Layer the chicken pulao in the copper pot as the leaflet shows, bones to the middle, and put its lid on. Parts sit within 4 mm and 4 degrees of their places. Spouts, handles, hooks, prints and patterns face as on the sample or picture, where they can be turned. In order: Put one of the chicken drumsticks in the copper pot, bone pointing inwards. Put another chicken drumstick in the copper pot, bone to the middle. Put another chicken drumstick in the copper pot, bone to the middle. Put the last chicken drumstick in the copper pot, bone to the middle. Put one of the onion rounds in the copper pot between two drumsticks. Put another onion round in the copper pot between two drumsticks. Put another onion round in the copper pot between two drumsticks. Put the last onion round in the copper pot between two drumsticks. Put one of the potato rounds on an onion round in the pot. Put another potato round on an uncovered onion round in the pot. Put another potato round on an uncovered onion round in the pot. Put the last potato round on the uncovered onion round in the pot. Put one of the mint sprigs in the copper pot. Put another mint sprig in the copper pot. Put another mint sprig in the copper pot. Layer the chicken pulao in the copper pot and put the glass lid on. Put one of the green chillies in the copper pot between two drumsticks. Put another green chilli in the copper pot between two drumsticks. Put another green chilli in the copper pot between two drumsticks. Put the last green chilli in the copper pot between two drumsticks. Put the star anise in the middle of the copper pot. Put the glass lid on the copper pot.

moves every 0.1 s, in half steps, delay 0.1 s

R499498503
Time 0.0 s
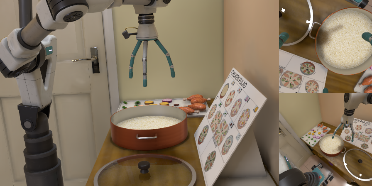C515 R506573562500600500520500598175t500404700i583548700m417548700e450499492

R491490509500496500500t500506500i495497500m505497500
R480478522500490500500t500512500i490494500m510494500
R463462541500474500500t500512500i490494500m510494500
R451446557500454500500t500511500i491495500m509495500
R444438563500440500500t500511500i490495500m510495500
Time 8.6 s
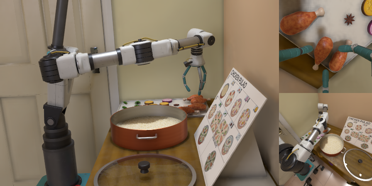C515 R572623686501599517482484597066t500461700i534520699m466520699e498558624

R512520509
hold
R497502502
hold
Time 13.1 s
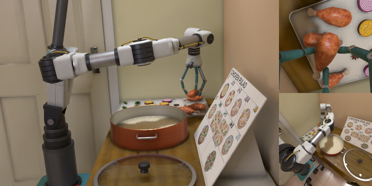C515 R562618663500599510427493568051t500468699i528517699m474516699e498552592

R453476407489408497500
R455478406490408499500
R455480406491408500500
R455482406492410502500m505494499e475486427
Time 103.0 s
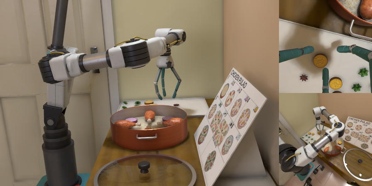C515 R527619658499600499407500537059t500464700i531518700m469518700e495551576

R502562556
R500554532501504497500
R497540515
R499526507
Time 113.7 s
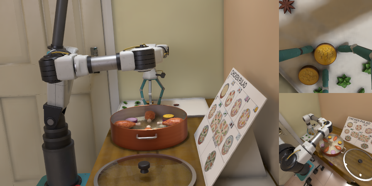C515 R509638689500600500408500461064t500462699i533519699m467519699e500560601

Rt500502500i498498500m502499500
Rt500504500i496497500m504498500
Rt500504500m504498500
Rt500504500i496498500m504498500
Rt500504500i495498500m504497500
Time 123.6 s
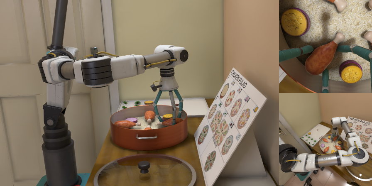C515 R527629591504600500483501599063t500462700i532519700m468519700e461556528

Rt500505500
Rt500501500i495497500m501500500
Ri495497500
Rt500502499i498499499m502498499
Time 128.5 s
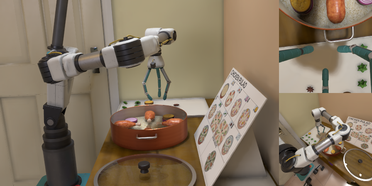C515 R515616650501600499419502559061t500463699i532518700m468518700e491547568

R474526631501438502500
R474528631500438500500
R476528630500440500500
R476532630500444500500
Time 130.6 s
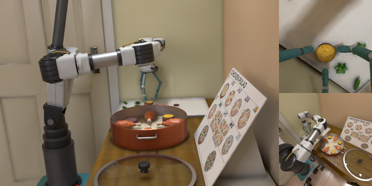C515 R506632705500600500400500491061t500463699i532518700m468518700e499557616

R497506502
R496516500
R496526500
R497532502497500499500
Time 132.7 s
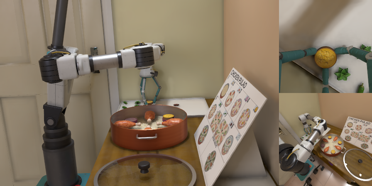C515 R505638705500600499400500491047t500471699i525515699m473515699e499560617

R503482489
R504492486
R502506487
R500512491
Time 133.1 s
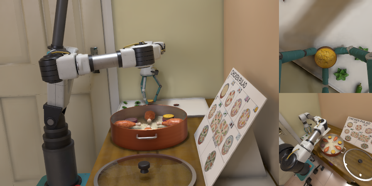C515 R506637703500600499400500491047t500471699i525515699m473515699e499559615

R500512496
hold
hold
hold
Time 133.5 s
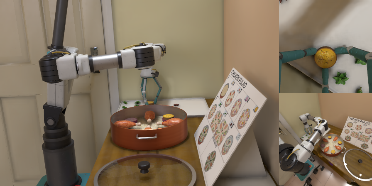C515 R506638702500600499400500491047t500471699i525515699m473515699e499560614

Rt500504499i494496499m506497499
Rt500501500i498499500m502499500
R498496501t500499500i501500500m499500500
R498494501t500499500i501501500m499501500
R498486501t500498500i501501500m498501500
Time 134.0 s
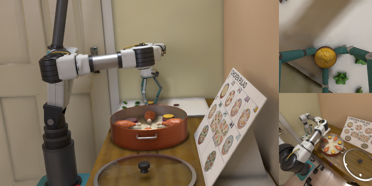C515 R506638702500600499400500491050t500470699i526516700m472516699e499560614

R497476502500502500500
R497470502502516499500i501501500
R497470502502532499500t500499500i502500500m501500500
R497474502500552500500
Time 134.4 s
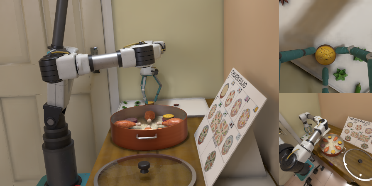C515 R506634702500600500400500499052t500468699i527517700m471517699e499558614

R494478501500566500500t500499500
R492482502500570500500
R491486500500566500500
R493492499500554500500
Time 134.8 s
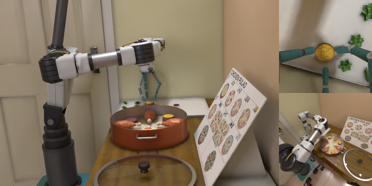C515 R505631702500600500407500537053t500467699i528516700m471517699e499555613

R493500499500542500500
R494504501500528500500
R497504502500516500500
R498502501500508500500
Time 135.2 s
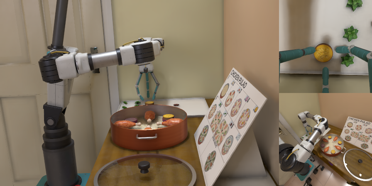C515 R505631702500600500417500555053t500467699i528516700m471517699e499555613

hold
hold
hold
R498508501t500497500i503502500m498501500
R498516501t500494500i505503500m495503500
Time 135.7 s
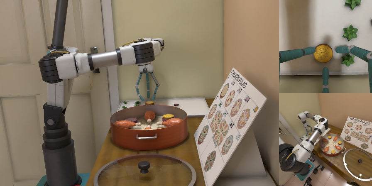C515 R505631702500600500418500557053t500467699i528516700m471517699e499556613

R498528501
R499532503
R499528503
R498520501
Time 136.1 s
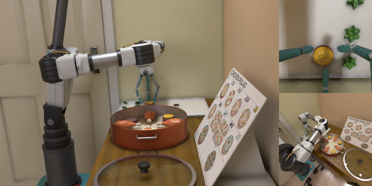C515 R505636702500600500417500557064t500462699i533519700m467519699e499558613

R498510501
hold
hold
hold
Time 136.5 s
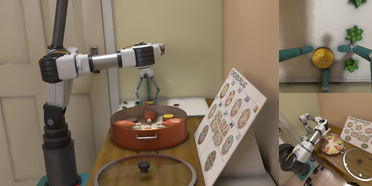C515 R505638702500600500417500556064t500462699i533519700m467519699e499559613

Rt500505500i495497500m504497500
hold
Rt500504500m504498500
Rt500504500i495497500m504498500
Rt500504500i495497500m504498500
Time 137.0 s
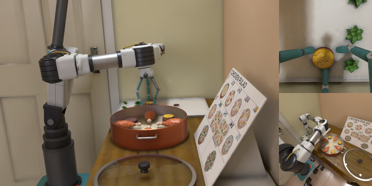C515 R505638702500600500417500556053t500467699i528516700m471517699e499559613

Rt500500501i495497500m500499500
Rt500499500i495497500m499500500
Ri495497500
Ri495497500
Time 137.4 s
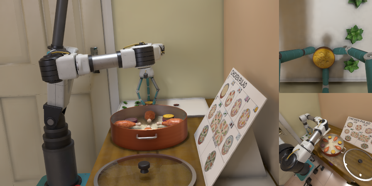C515 R505638702500600500417500556049t500467700i522512700m471517700e499559613

Rt500503499i497498499m504498499
Rt500507498i493496497m508495498
Rt500507499
R498492501
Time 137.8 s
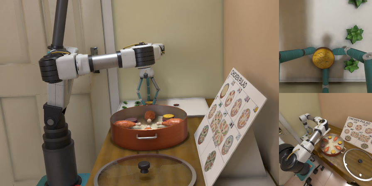C515 R505638702500600500417500556046t500468699i520512699m472516699e499559613

R497482502
R496464497500498500500t500505499e499476494
R495446487500496500500
R489434465500486500500
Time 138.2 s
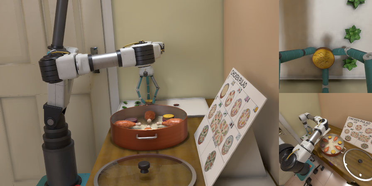C515 R504633701500600500417500556046t500468699i520512699m472516699e499556612

R484432438498474501500
R478436411498454501500
R476444395498434501500
R473452385500418500500
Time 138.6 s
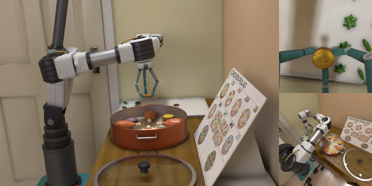C515 R502623688500600500406500535046t500468699i520512699m472516699e499550599

R471460381500412500500
R470466380498410501500
R470470380498410501500
R470474380498408501500
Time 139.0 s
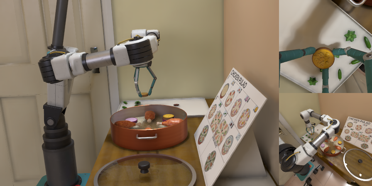C515 R497616667500600501402501482046t500468699i520512699m472516699e495550578

R469478378498408501500i495496499m508497499
R469480378498408501500
R470482377498408501500
R470486377498410501500e430518383
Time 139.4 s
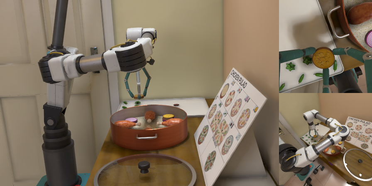C515 R492613645500600501426501433046t500468699i521512699m473517699e486552557

R469490375498410501500i493496498m506495498e420520384
R470496380498420501500e414520390
R470500389498434501500
R475508406497456499500
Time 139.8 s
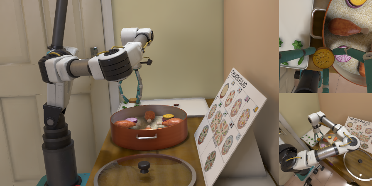C515 R487612623500600500465500406046t500468699i521512699m472517699e472556538

R481512428498474501500
R487516452498488501500
R493514474498494501500
R497510490
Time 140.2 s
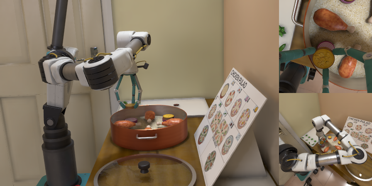C515 R484615613500600500477500403046t500468699i521512699m472517699e463559529

hold
hold
hold
hold
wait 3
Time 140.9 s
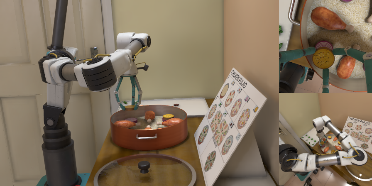C515 R484616613500600500477500403046t500468699i521512699m472517699e463559529

R497498504
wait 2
R499510503
R499524503
R499540503500498500500
R498550501
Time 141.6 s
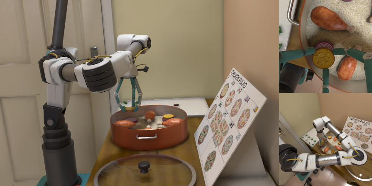C515 R484620613500600499478499403046t500468699i521512699m472517699e463561529

R498548501
R498540501i493497498m506495499
R499526503
R497516504
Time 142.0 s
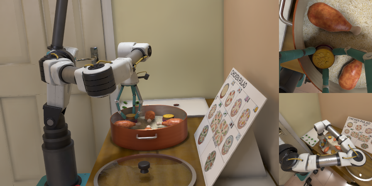C515 R484627613500600500478500402046t500468699i520512699m472516699e462565528

hold
hold
hold
Rt500504499i495497499m505497499
R498496501t500501500i498499500m502499500
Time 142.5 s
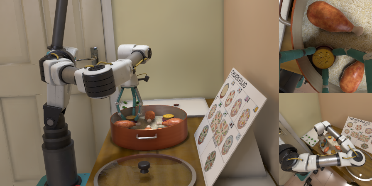C515 R484628613500600500478500402046t500468699i520512699m471516699e462565528

R498494501t500499500i501500500m499500500
R499492503t500499500i501501500m499501500
R499484503t500498500i502501500m498501500
R497470504t500498500i502501500m498501500e496486497
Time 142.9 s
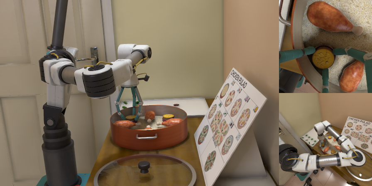C515 R484627613500600500478500402050t500467699i522513699m470517700e462565528

R498448508500504500500t500497500i504502500m498501500e500476500
R498430517500510500500t500499500i508504500m499500500e510464510
R501420543500530500500m501500500
R501422572499552498500
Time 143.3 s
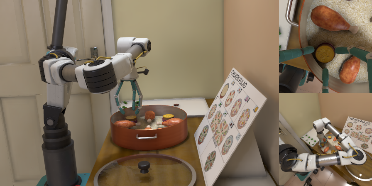C515 R485617615500600500472500404058t500465699i529517700m468518700e465559531

R503440597499570498500
R504464610497582499500
R503488613498586501500e573464594
R503504613500588500500
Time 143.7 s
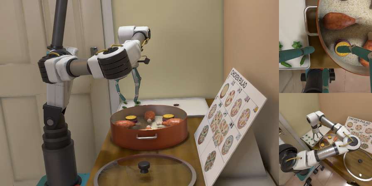C515 R485610632500600499433499426058t500465699i530518700m469518700e479551547

R502514611501590497500
R502520611501590497500
R503526608499590498500
R503530608500590500500
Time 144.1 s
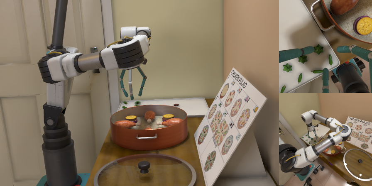C515 R486613651500600498404500471058t500465699i530518700m469518700e489547565

R502534606501590497500
R502536606501590497500
R502538606501588497500
R504542605501586497500
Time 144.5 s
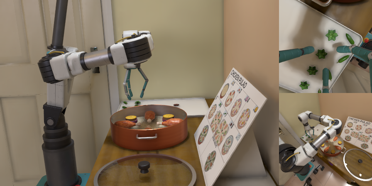C515 R487619670500600498403500523058t500465699i530518700m469518700e496547583

R504546601501574497500e518508593
R501546593501558497500
R502540577502538499500
R501532559502522499500
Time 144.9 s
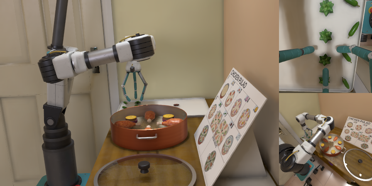C515 R488627686500600498418501558058t500465699i530518700m469518700e498548600

R501522538
R498514522
R499508510
R497502504500500500500
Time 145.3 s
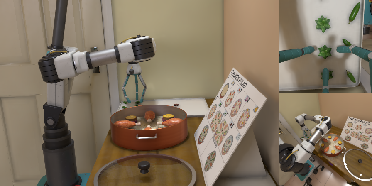C515 R488631691500600498421501561058t500465699i530518700m469518700e499550604

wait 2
R499498503
R499500503t500502500i498498500m503498500
R501508502t500504500i496497500m504497500
R500516500t500504500i496498500m504497500
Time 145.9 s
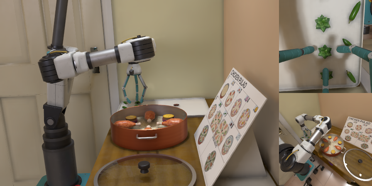C515 R488631691500600498421501561055t500466699i529517700m471517700e499551604

R500528500t500504500i496498500m503498500
R500534500t500503500i495497499m505497499
R498530501t500501500i499499500m501499500
R498520501t500501500
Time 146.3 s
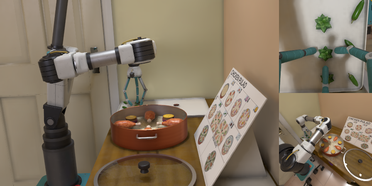C515 R488636691500600498421501561043t500471699i524513699m476514699e499554604

R499510503
hold
hold
hold
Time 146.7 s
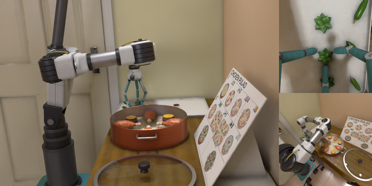C515 R489638691500600498421501561044t500471699i525514700m475514700e499554605

Rt500502500i497499500m503499500
Rt500504500i495498500m505498500
Rt500504500
Rt500504500i497498500m503498500
Rt500501500
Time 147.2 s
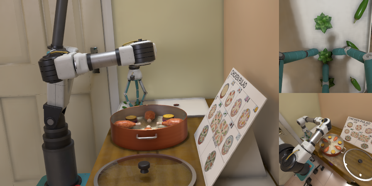C515 R489638691500600498421501561034t500476699i520512699m480512700e499554605

Ri498499499m502499499
R497496502t500501500i499500500m501500500
R497492502t500501500i499499500m502499500
R498482501i499499500m501499500
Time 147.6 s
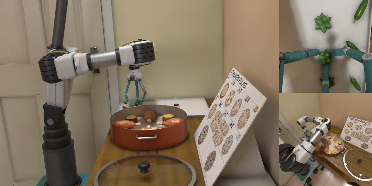C515 R488638691500600498421501561031t500477699i519511699m482511699e499554605

R501468497
R505456488500498500500t500501500i499499500m501499500
R514450467500488500500
R523450443500476500500
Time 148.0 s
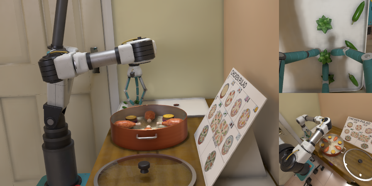C515 R489632689500600498420501560028t500478699i518510699m483510699e499551602

R531454428500458500500
R532460422500442500500
R533468427500432500500
R530472431498430501500m499500500
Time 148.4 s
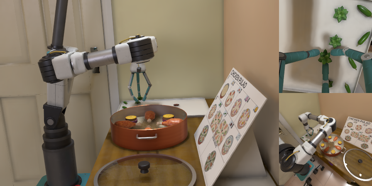C515 R495625676500600499406501533028t500478699i517510699m483510699e497549588

R529476433498428501500
R528476434498428501500
R528478434500428500500
R528478434500428500500i500501500
